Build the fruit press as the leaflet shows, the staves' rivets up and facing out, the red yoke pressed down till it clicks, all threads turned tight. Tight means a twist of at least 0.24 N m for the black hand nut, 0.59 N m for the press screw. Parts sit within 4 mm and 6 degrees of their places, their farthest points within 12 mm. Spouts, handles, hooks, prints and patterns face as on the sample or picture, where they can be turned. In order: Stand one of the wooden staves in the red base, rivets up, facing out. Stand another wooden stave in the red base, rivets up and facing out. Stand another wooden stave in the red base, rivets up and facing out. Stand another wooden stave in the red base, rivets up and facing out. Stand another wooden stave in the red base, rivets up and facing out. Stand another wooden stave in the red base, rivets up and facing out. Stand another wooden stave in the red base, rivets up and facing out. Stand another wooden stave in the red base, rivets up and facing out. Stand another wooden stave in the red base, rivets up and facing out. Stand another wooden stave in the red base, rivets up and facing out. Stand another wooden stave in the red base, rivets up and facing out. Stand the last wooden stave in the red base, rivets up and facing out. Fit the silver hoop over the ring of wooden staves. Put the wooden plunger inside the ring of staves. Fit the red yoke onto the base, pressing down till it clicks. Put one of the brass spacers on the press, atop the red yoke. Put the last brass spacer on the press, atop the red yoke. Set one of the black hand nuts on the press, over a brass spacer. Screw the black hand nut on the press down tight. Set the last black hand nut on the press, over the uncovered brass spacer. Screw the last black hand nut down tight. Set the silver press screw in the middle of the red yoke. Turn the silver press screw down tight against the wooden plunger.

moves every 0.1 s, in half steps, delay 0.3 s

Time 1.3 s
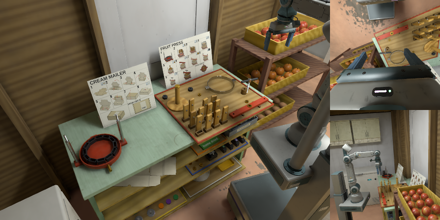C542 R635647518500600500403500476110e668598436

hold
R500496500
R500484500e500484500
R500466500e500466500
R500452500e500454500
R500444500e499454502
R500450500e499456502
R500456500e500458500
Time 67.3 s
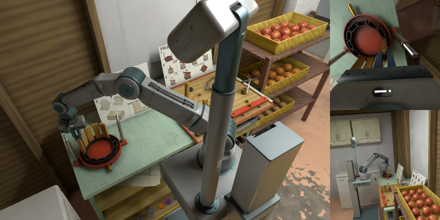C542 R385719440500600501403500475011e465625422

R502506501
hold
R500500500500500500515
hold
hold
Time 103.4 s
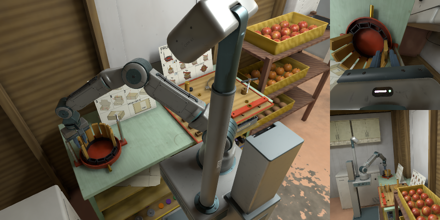C542 R394714431500600500431500428026e474616429

R624496540500474500500
R631504540500472500500e588442527
R632504541500472500500
R631504540499472497500
R631504538499472497500
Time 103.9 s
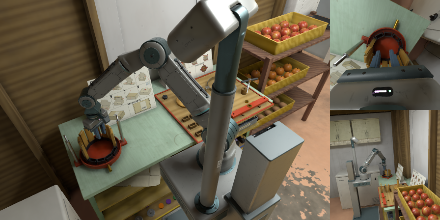C542 R422710440499600501448500415026e494599435

R629504537501472498500
R631504540500472500500
R631504540500472500500
R631504540499472497500
R629504539499472497500
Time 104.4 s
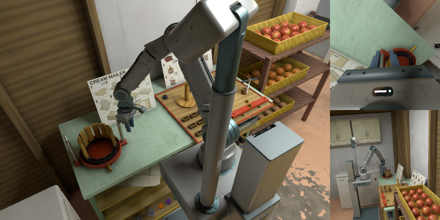C542 R456711450499600501471500404026e516588437

R629504539500472500500e578482493
R629504539500472500500
R629504539501472498500
R629504539501472498500
R629504539500472500500
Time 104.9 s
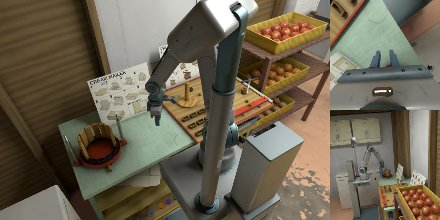C542 R486712459499600500493500400026e532583435

R629502539498472499500
R629502539501472498500
R629504539501472498500
R629504539500472500500e572508499
R628504541500472500500e575512500
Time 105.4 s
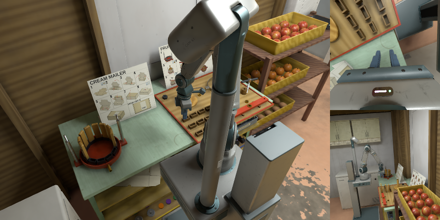C542 R523713471499600500521500402026e552581432

R626502540501472498500e572514499
R609502534501476498500e564516498
R590502528501480498500e553516498
R559502520501486498500e532510500
R530500510e514506502
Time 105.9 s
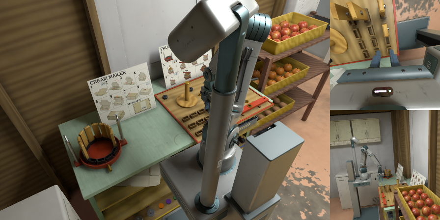C542 R555714480499600500544501410026e571584431

R509500504500498500500e504502502
R502500501
hold
hold
hold
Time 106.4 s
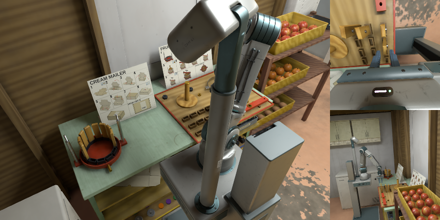C542 R564715483499600500549501413026e576585431

R500506500
R500516500501500498500
R500530500
R498540499
R500534500500498500500
R500520500
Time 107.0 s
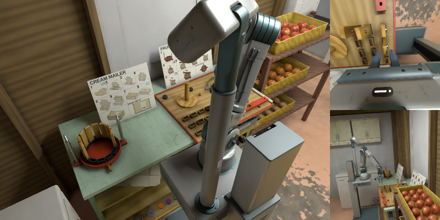C542 R564717483500600501549501413026e576586434

R500508500
hold
R500500500
R500500500500500500474
hold
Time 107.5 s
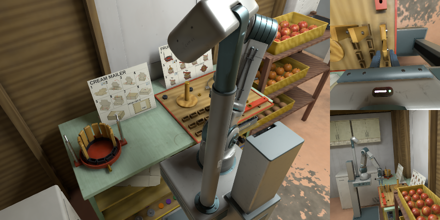C542 R564723483500600500550500413026e577589439

hold
hold
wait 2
R500492500
R500480500
R494454498500502500500
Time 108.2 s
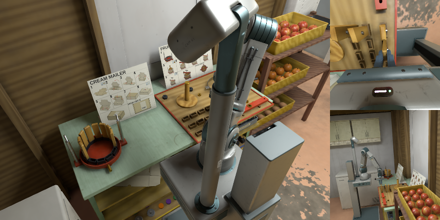C542 R564723483500600500550500413011e577589439

R485434494
R459430483500506500500
R433440475500510500500
R404458465498514499500
R385474460498516499500
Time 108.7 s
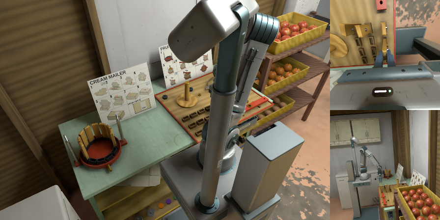C542 R560711482500600501548501412011e571583428

R377482457500516500500
R375484456500516500500
R374484455499518502500
R374484455499518502500
R373484457499518502500
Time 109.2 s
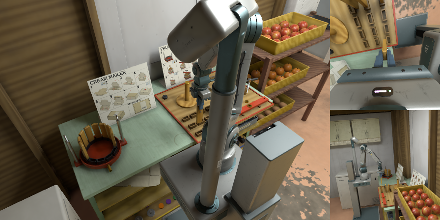C542 R531703472501600501536500407011e553577419

R373484457499518502500
R373484457499518502500
R373484457499518502500e476510538
R371484456500518500500e470514548
R373484457500516500500e460518551
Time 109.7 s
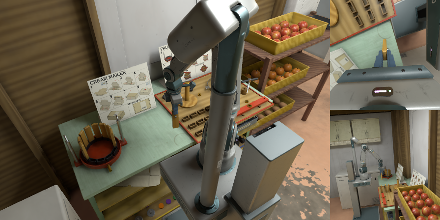C542 R502699461501600500522500402011e545576418

R373482457501516503500e448520548
R373482457501518503500e439522544
R373482457499518502500
R372484454499518502500
R374484455499518502500
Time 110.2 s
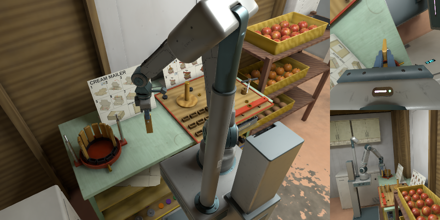C542 R465694448500600500505500400011e532581431

R374482455500518500500
R373482457500518500500
R372482454499516502500
R374484455501516503500
R379488457501516503500e406556492
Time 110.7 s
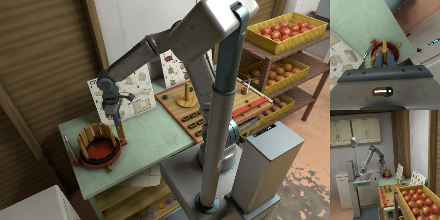C542 R432690437501600500489500401011e510590437

R395508462499516502500
R414532472499512502500
R447568483
R473596491502504501500
R493602497
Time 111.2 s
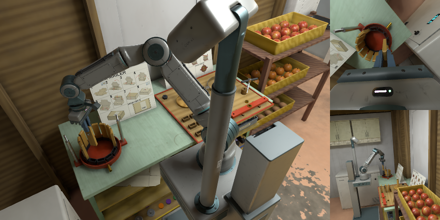C542 R405689427501600499476500403011e490602436

R498588499499500502500
R502558501
R501528503
R502508501
hold
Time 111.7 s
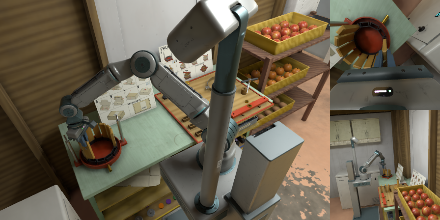C542 R399713425500600500474500404011e478614436

hold
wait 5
R499500502
R501504503
R501508503
R502510501
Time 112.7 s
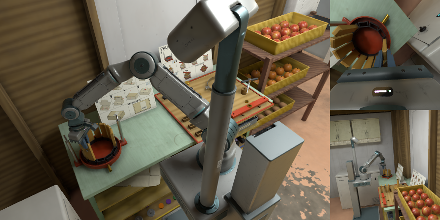C542 R399714425500600500474500403011e478615436

R500510500
R500510500
R500510500
R501508498e498508506
R501508498
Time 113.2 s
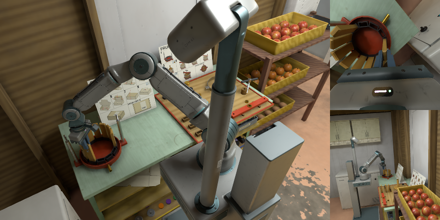C542 R400716425500600500474500403011e477616436

R500510500
R499510502
R500510500
R500508500
R502506501
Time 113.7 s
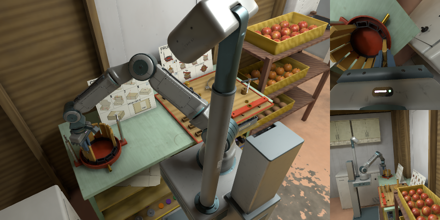C542 R400719425500600500474500403011e477617437

hold
R502502501500500500515
hold
R500500500
hold
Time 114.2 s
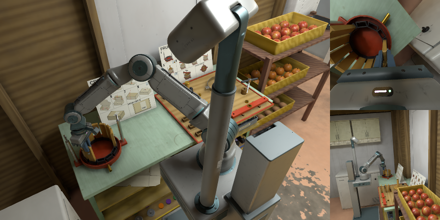C542 R400720425500600500474500403026e476618437

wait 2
R500492500
R504480502
R515462506500498500500
R533450515500496500500
R563456530500492500500
R590472543500488500500
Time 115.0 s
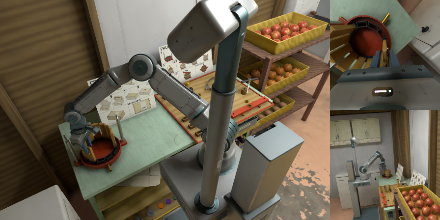C542 R400718425500600500474500403026e478616437

R612490554501486498500e584446532
R621500558501484498500e589450532
R626504557500484500500e591454526
R626504557500484500500
R627504560499482497500
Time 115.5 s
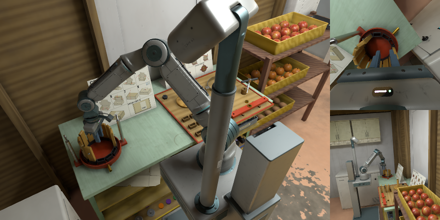C542 R421710435500600500483500401026e497602443

R625504559499482497500
R625504559501484498500
R626504557500484500500
R626504557500484500500e587478503
R625504559501484498500
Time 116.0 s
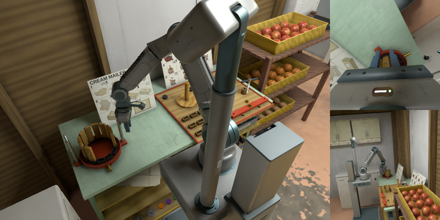C542 R450711449500600500497500400026e516593446

R625504559501484498500
R626504557498484499500
R625504559498484499500
R625504559501482498500
R623504559501482498500e581502492
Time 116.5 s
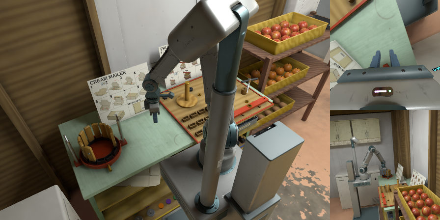C542 R486712466500600501513501401026e542586445

R623502559500484500500e582508494
R624504561500484500500e580510494
R625504559500484500500e578514495
R623504559501482498500e578518495
R625502559501482498500
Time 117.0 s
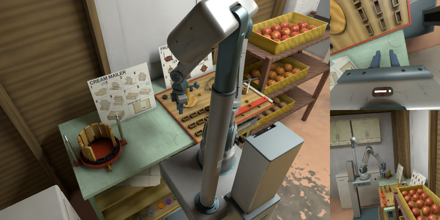C542 R519713482499600500528500404026e563587443

R623504559500484500500
R619504557500484500500
R606504552501486498500
R589502542503488499500
R558502528503492499500
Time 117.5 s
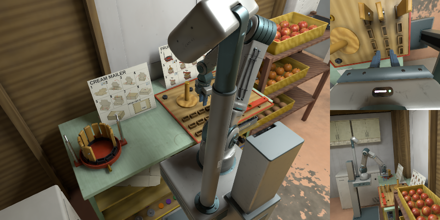C542 R551714497499600500542500409026e584594442

R531500515500496500500
hold
hold
hold
R500500500
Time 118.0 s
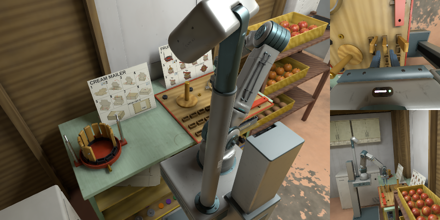C542 R568715505499600500549501413026e591598442

hold
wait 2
R500506500
R500514500500498500500
R500530500e510516517
R500540500e511522522
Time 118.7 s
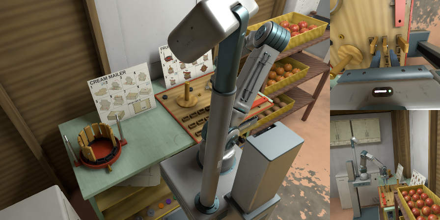C542 R568715505500600500549501413026e591598442

R500536500e507518520
R500520500e502510512
Re500502504
R501502498
hold
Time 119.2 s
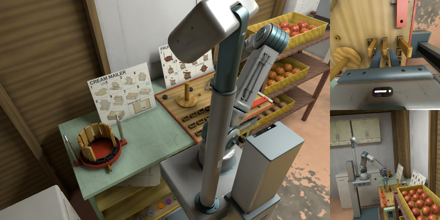C542 R568722505500600500550500413026e593602447

R500500500500500500474
hold
hold
hold
hold
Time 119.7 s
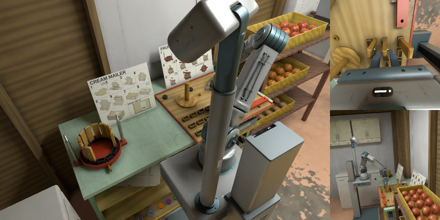C542 R568723505500600500550500413011e593602447

hold
R500492500
R498480499
R493454497
R484434491
R459430479500500500500
R434440467500504500500
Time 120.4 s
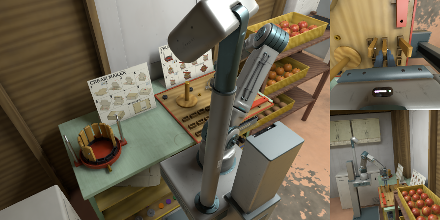C542 R568719505500600500550501413011e592600444

R407458454e445458471
R389472444500506500500e439464480
R380482439498506499500
R380484439498506499500
R380484439499506502500
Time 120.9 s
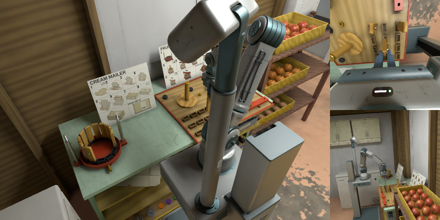C542 R549705495500600501547501412011e579588436

R380484439499506502500
R380484439500506500500
R380484440500506500500
R380484440499506502500e448494500
R380484439499506502500e451498508
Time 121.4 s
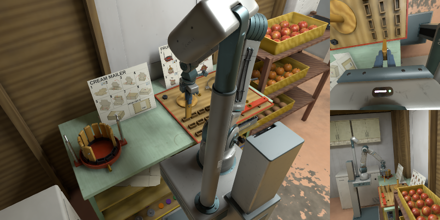C542 R517701479500600501542500409011e561582432

R380482440e448502511
R380482440500504500500e444504516
R380484440499506502500e442510522
R380484440499506502500e437514526
R380482440499506502500e433518527
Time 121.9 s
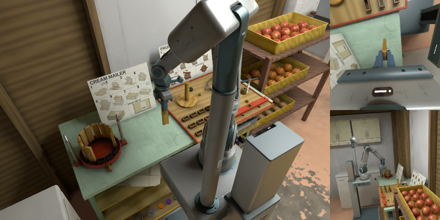C542 R486696463500600500538500408011e546581433

R378482440500506500500e427520526
R380482440500506500500e421524524
R378482440499506502500e417528518
R378482440501506503500e415532513
R378484438501506503500
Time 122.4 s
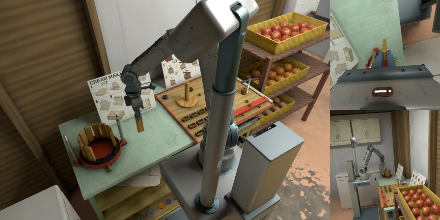C542 R454692447501600500533500405011e528586440

R380484439499504502500
R382486439499504502500
R396504449500504500500
R416528457500504500500
R446566474499504502500
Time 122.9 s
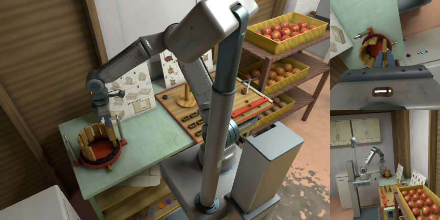C542 R426688433500600500528500404011e509593442

R473594487e452548513
R491602496
R498590499
R502560501
R502530501
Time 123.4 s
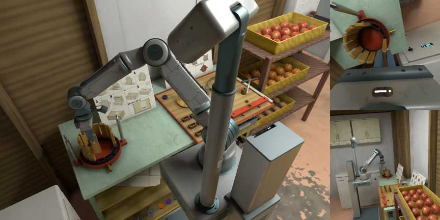C542 R410705425500600500526500403011e487608442

R502510501
hold
hold
hold
hold
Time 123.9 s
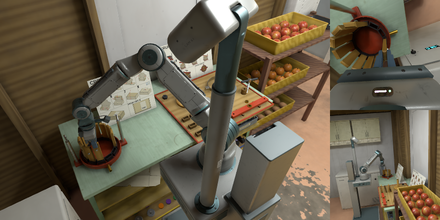C542 R410714425500600500526500403011e485612442

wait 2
R500500500
R499502502
R499504502
R500506500
R500508500
R500510500
R502510501
R502510501
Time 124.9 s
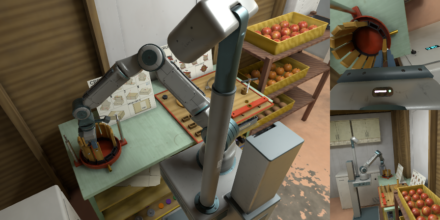C542 R410715425500600500526500403011e484612443

R500510500
R500510500
R500510500
R502510501
R500510500
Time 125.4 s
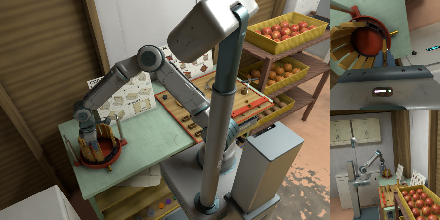C542 R410718425500600500526500403011e483613443

R500508500
R500506500
hold
R500500500500500500515
hold
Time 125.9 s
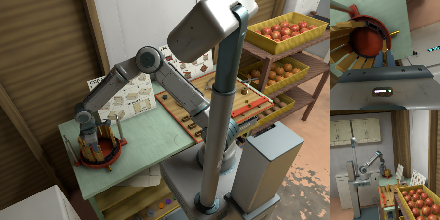C542 R410720425500600500525500403011e483614443

hold
hold
hold
hold
R500492500
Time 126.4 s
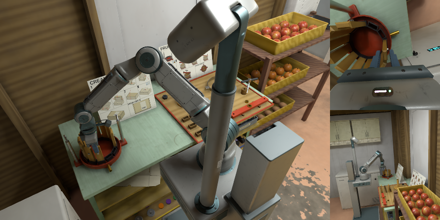C542 R410720425500600500525500403026e482615443

R504482502
R513464505
R528454516
R556458533
R580472548e573454523
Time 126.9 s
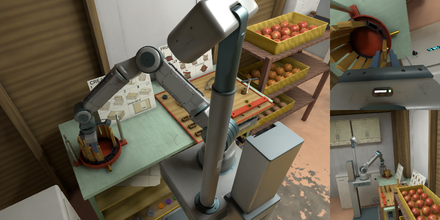C542 R410719425500600500526500403026e483614443

R601486558e583454525
R612498565e588456523
R617504567501502498500e588458516
R617504567e587464514
R617504567
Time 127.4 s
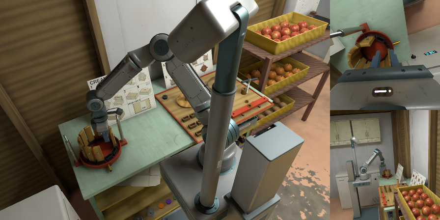C542 R425710434499600500526500403026e499603446

R617504567
R617504567
R616504566
R616504566
R616504566500502500500e581488498
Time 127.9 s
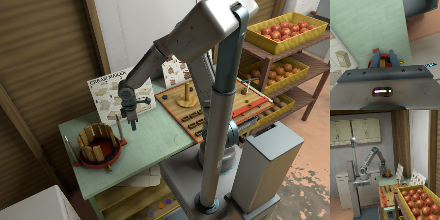C542 R459711454500600500525500403026e526592449

R616504566e581492498
R615504568e575494496
R616504566e571498494
R616504566e571502496
R616504566e569506495
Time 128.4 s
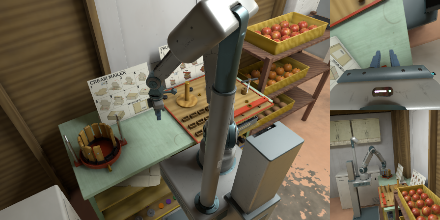C542 R489712471499600500524500403026e547588448

R615502568501502498500e568510497
R615502568
R616504566
R616504566
R613504567
